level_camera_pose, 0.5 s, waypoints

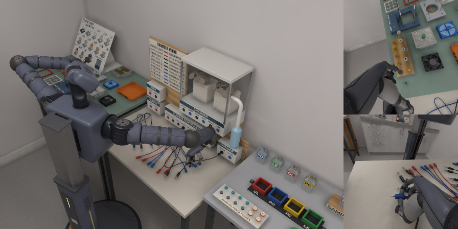R 142 1301 1191, 8 90 -43, -98 0 -17, 1, tips 18 36 106, 21 59 107, 7 45 63, -10 43 56, -22 42 51. L -541 1076 1657, 51 85 -10, 75 -50 -44, 72, tips 15 12 123, 16 -106 124, 6 -44 74, -10 -40 66, -21 -39 60. Base. Camera 2133, 1 61 79, 100 -1 0
R536825548508590457402500483001t500500500i500500500m500500500r500500500l500500500 L365769664551585490575450456072t500500500i500500500m500500500r500500500l500500500 B500500500

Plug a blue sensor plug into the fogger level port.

R539817547511590458403500476000t501513493i500488493l500500499 Lr500500499l499500501
